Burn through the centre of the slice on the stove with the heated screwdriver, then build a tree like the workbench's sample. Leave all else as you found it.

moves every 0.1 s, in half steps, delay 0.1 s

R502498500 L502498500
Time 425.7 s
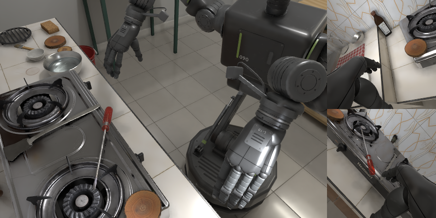C546 R468623421500600500436500424096t515488623i521606624m504606625r487607622l472604602e485564519 L535615317500600500564500577096t515512623i521394624m504394625r487393622l472396602e621602327

B499500494
B496500479
B493500462
B492500451
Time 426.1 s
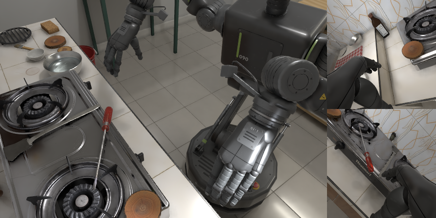C546 R467624426500600500433501426096t515488623i521606624m504606625r487607622l472604602e487564522 L530616319500600500567500574096t515512623i521394624m504394625r487393622l472396602e619602327

B492500452
B493500462
L502500498 B497500482
hold
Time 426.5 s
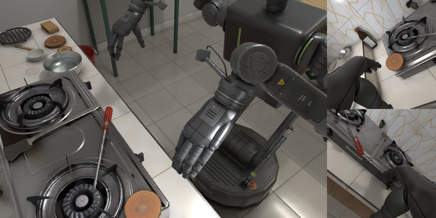C546 R467623446500600500424500435096t515488623i521606624m504606625r487607622l472604602e499564538 L516615332500600500576500565096t515512623i521394624m504394625r487393622l472396602e604602327

hold
hold
hold
hold
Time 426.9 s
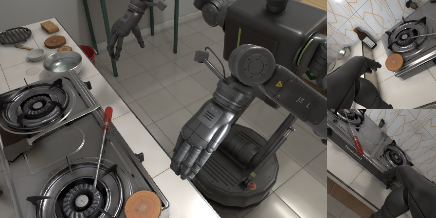C546 R467624445500600500424500435096t515488623i521606624m504606625r487607622l472604602e499564538 L516615331500600500576500565096t515512623i521394624m504394625r487393622l472396602e603602327

hold
hold
R502498500
hold
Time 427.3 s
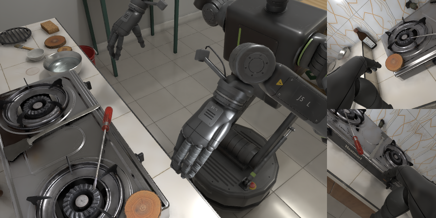C546 R467623445500600500424500435096t515488623i521606624m504606625r487607622l472604602e500564538 L516615331500600500576500565096t515512623i521394624m504394625r487393622l472396602e603602327

hold
R504492502 L504492502
R504480502e504482500 L504478502e492502506
R504462502498500502500e506460500 L504458502498500502500e486498514
R504446502e508442500 L504446502e486484520
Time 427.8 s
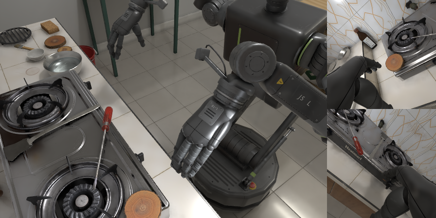C546 R467622445500600500424500435096t515488623i521606624m504606625r487607622l472604602e500563539 L516613331500600500576500565096t515512623i521394624m504394625r487393622l472396602e602602328

R504442502e508438496 L506442502e486474520
R502446500e506442494 L504448500e486474520
R500452498e506444494 L500454498e488472518
R500458498e504448494 L498460498e490474518
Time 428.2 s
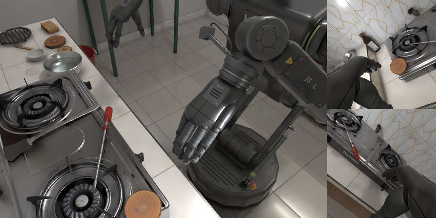C546 R467609446499600499424499435096t515488623i521606624m504606625r487607622l472604602e502548538 L517600332499600499576501565096t515512623i521394624m504394625r487393622l472396602e599596333

R502462500e502450494 L500464498e490478518
R502470500502500500500e498452492 L502472500502500500500e492484518
R500484500e496468492 L502488500e492498514
R500496498 Le492508508
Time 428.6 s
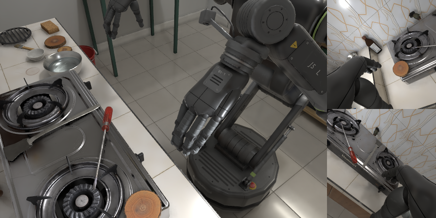C546 R467603445500600500424500435096t515488623i521606624m504606625r487607622l472604602e503540538 L516594331500600500576500565096t515512623i521394624m504394625r487393622l472396602e597593336

hold
hold
hold
hold
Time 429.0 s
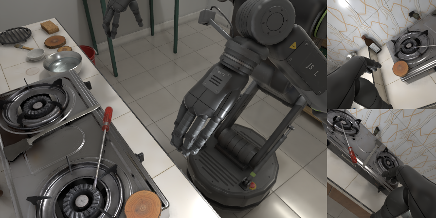C546 R466603445500600500424500435096t515488623i521606624m504606625r487607622l472604602e502538537 L516594331500600500576500565096t515512623i521394624m504394625r487393622l472396602e596594337

hold
R504498500i501500500m501500500r500484501l500495502
Ri502500500r500456492l502471507
Ri502500500m502500500r502438465l506442491
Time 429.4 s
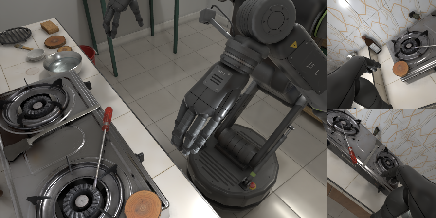C546 R467602445500600500424500435096t515488623i521606624m504606625r487603622l472603603e502538537 L516594331500600500576500565096t515512623i521394624m504394625r487393622l472396602e596594337

Rr503453448l507442463
Rr502479458l505468455
Rl501493470
Rl500500490
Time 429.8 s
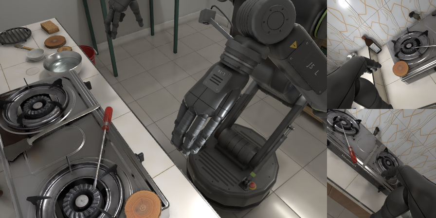C546 R467603445500600500424500435096t515488623i523606624m506606625r490540572l479538568e502538537 L516594331500600500576500565096t515512623i521394624m504394625r487393622l472396602e596594336

Rr500500498l501500498
R502496502r500500498l501500498
R498496506498504498500r500500498
R492494512496508498500r500500498l500500498
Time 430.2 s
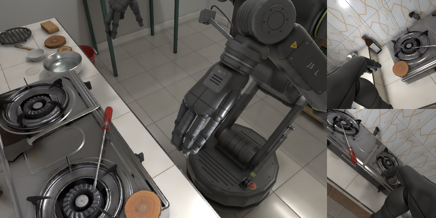C546 R467602445500600500424500435096t515488623i523606624m506606625r490540568l479539563e502538537 L516594331500600500576500565096t515512623i521394624m504394625r487393622l472396602e596594336

R484494520494512498500l500500498
R478494526492516498500l500500498
R474494532490520496500r500501499e508520528
R470494538488524494500e510524532
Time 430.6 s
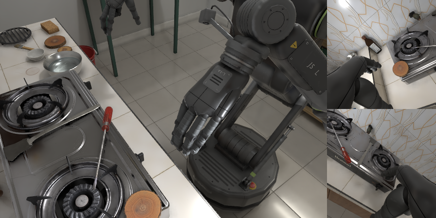C546 R462602450502600494417499445096t515488623i523606624m506606625r490540567l479539560e503543542 L516594331500600500576500565096t515512623i521394624m504394625r487393622l472396602e596594336

R468496542486528494500e510532536
R466502544484530492500e508540538
R466508546482530490500
R466514546482532488500
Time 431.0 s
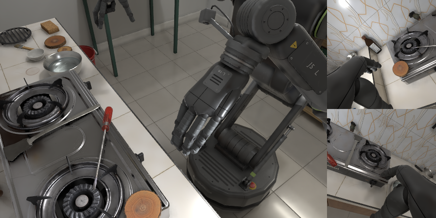C546 R454602459506598481407499463096t515488623i523606624m506606625r490540566l479539560e505551550 L516594331500600500576500565096t515512623i521394624m504394625r487393622l472396602e596594336

R466520544480534484500
R470528536478534482500e498568528
R472536528478534480500e492576522
R478544516478532478500e488580514
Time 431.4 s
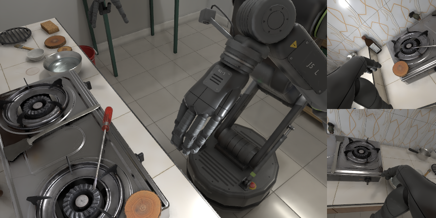C546 R448607466511593466401506484096t515488623i523606624m506606625r490540566l479539560e505561555 L516594331500600500576500565096t515512623i521394624m504394625r487393622l472396602e596594336

R482550502478530478500e482582502
R488554484480526476500e476586494
R490554466482522474500e468586480
R497554446484518474500e460578464
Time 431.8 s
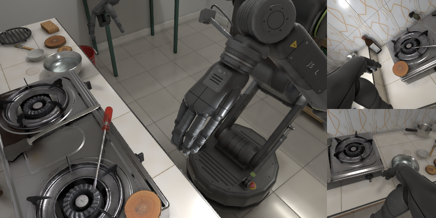C546 R444618464518584449403523502096t515488623i523606624m506606625r490540566l479539560e501579557 L516594331500600500576500565096t515512623i521394624m504394625r487393622l472396602e596594336

R503552430486516476500e458570452
R509542414490512480500e455562440
R517536404494510480500e453550430
R521524394496506484500e451534420
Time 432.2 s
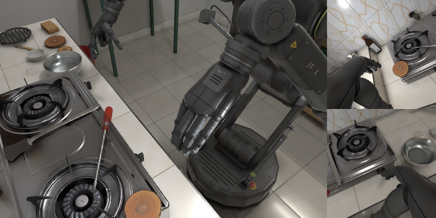C546 R445629448526575439409540509096t515488623i523606624m506606625r490540566l479539560e493594547 L516594331500600500576500565096t515512623i521394624m504394625r487393622l472396602e596594336

R527516386500504488500e451522410
R531506386504502494500e453506404
R533494386508502500500e457492400
R535486390510502504500e461474394
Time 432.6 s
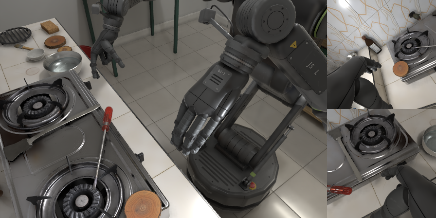C546 R451632421530574440412546513096t515488623i523606624m506606625r490540566l479539560e480598522 L516594331500600500576500565096t515512623i521394624m504394625r487393622l472396602e596594336

R535478398514502510500e467458392
R535476406516500518500e475448394
R535474416518498524500e485440396
R535476426522498528500e495434398
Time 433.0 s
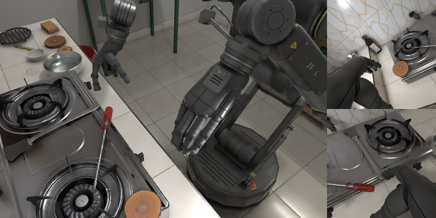C546 R457628401521583449408534518096t515488623i523606624m506606625r490540566l479539560e474588500 L516594331500600500576500565096t515512623i521394624m504394625r487393622l472396602e596594336

R535482440524494534500e503432404
R530488454526492536500e511432410
R526494468528492538500e517436420
R520492478528490538500e521444430
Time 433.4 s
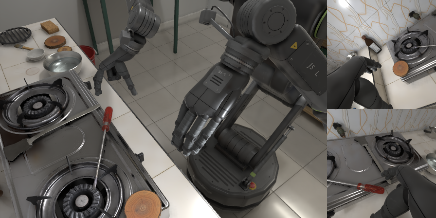C546 R462626391500594466402506517096t515488623i523606624m506606625r490540566l479539560e476573482 L516594331500600500576500565096t515512623i521394624m504394625r487393622l472396602e596594336

R516494486528490538500e525450434
R512492492528490536500e527454440 Le502498500
R506490496526492534500e526458450
R502490500522492532500e526466454
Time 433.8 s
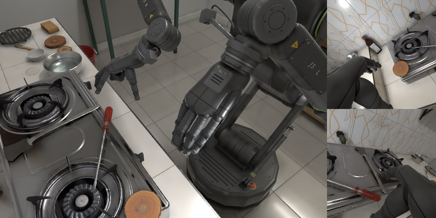C546 R464625390476596485403477508096t515488623i523606624m506606625r490540566l479539560e482564469 L516594331500600500576500565096t515512623i521394624m504394625r487393622l472396602e597594336

R498484500520494530500e526468460
R498484502518496526500e524472466
R498482504514496524500e522474472
R498482504510496520500e518478480
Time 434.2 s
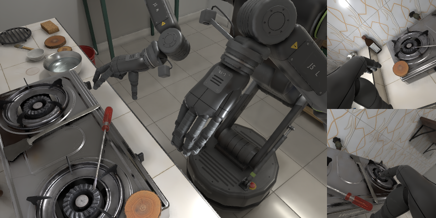C546 R462622390459591495409459501096t515488623i523606624m506606625r490540566l479539560e486558463 L516594331500600500576500565096t515512623i521394624m504394625r487393622l472396602e596594336

R498488504508498516500e514486484
R498490502504500510500e510494486
R498494502502500504500e506496492
hold
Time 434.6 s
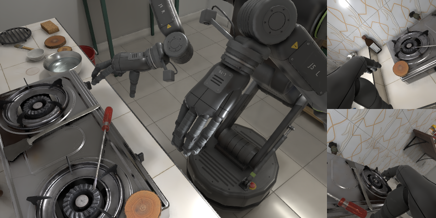C546 R461620390450587498413450498096t515488623i523606624m506606625r490540566l479539560e489555460 L516594331500600500576500565096t515512623i521394624m504394625r487393622l472396602e597594336

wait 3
R502498502
R502496504
hold
R502496504
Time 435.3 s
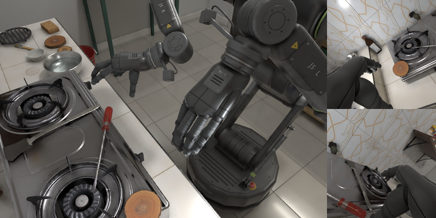C546 R462619390450587498413450497096t515488623i523606624m506606625r490540566l479539560e489554460 L516594331500600500576500565096t515512623i521394624m504394625r487393622l472396602e597594336

hold
hold
Rt500501500i500497501m500499500 L502508508492504498500t500499500i500501500m500501500r500501500l500501500
Rt500506501i500490501m500493500 L502520514482510498500t500494501i500506501m500507500r500507500l500505503
Rt500512501i500485501m500488500 L502532518476516500500t500489501i500511501m500512500r500512500l500508504
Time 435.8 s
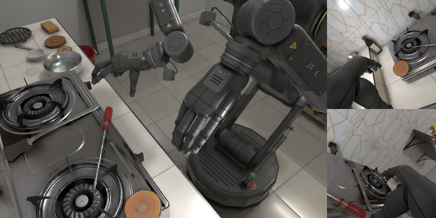C546 R462619390450587498413450498096t515488623i523604625m506606625r490540566l479539560e489554460 L517596332500600497577502563096t515511623i521396625m504394625r488394622l472397603e597594336

Rt500514501i501488500m500488500 L502538522472518500500t500485501i500514501m500512500r500512500
Rt500511500i501490500m500488500 L504542524470520500500t500487500i500512500m500512500r500512500l501507503
Rt500510500i500489500m500488500 L504544524468522500500t500488500i500511500m500512500r500512500l501507503
Rt500512500i500489500m500488500 L504546524468522500500t500487500i500511500m500512500r500512500l500511503
